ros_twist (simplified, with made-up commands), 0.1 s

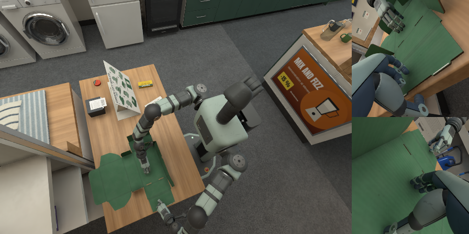R 480 9 13, 6 2 -100, -2 100 2, 81, tips 13 -10 102, 18 89 104, 3 89 105, -11 90 102. L 465 290 -1, 12 -13 -98, -28 95 -16, 28, tips 13 -11 90, 13 -67 92, 5 -36 62, -9 -34 56. Base. Camera 452 197 1197, -23 -35 -91, -93 36 9

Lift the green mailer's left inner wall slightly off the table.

right_twist: {linear: {x: 0.000, y: 0.000, z: 0.000}, angular: {x: 0.00, y: 0.00, z: 0.00}}
right_gripper: {position: 0.081}
right_thumb: {thumb_x: -0.006, thumb_y: -0.002, thumb_z: -0.009}
right_index: {index_x: 0.000, index_y: 0.000, index_z: 0.000}
right_middle: {middle_x: 0.000, middle_y: 0.000, middle_z: 0.000}
right_ring: {ring_x: 0.000, ring_y: 0.000, ring_z: 0.000}
left_twist: {linear: {x: 0.000, y: -0.001, z: 0.021}, angular: {x: 0.00, y: 0.00, z: 0.00}}
left_gripper: {position: 0.028}
left_thumb: {thumb_x: 0.000, thumb_y: 0.000, thumb_z: 0.000}
left_index: {index_x: 0.000, index_y: 0.000, index_z: 0.000}
left_middle: {middle_x: 0.000, middle_y: 0.000, middle_z: 0.000}
left_ring: {ring_x: 0.000, ring_y: 0.000, ring_z: 0.000}
cmd_vel: {linear: {x: 0.000, y: 0.000}, angular: {z: 0.00}}
